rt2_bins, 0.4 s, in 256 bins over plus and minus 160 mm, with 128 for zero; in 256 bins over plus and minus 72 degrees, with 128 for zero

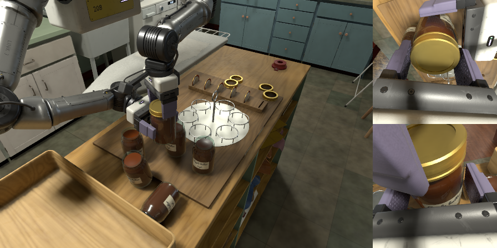R 463 -212 201, 99 -6 -15, -6 -100 0, 87. L 464 -212 264, 0 1 -100, -91 42 0, 69. Base. Camera 837 -653 658, -43 65 -62, 83 56 0

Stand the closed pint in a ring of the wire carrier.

0 120 129 128 128 128 128 19 128 128 128 128 128 128 102 128 128 128
